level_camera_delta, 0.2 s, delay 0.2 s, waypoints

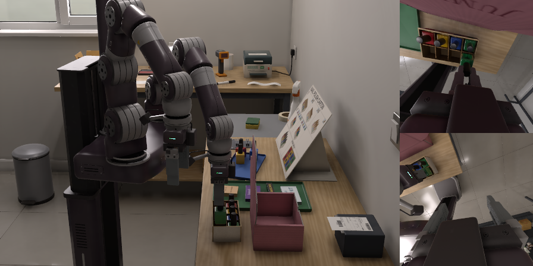R -57 531 1172, 0 100 0, -21 0 -98, 94. L 52 690 1325, 0 100 1, -2 1 -100, 16. Base. Camera 821, 0 34 94, 100 1 0

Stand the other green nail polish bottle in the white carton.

R500500500500500500500 L501541500499501500484 B500500500
